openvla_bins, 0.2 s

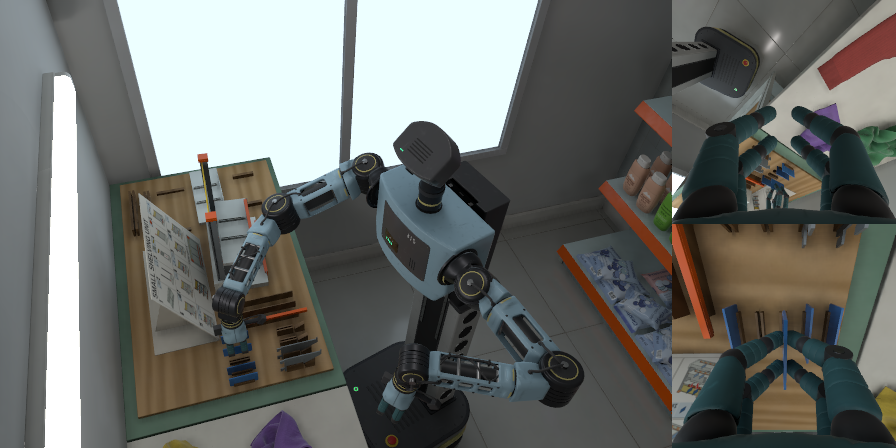R -282 352 1747, -2 68 73, 28 71 -65, 0, tips 18 -5 131, 19 8 131, -19 7 131, -19 -6 131. L 135 435 1461, -13 63 76, -48 63 -61, 15, tips 19 15 131, 19 -16 131, -19 -15 131, -19 16 131. Base. Camera 1611, 2 -68 -73

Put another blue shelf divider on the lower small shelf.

130 118 129 128 128 128 0 128 128 128 128 128 128 128 128 128 128 128 128 128 128 128 128 128 128 34 128 128 128 128 128 128 128 128 128 128 128 128 128 128 128
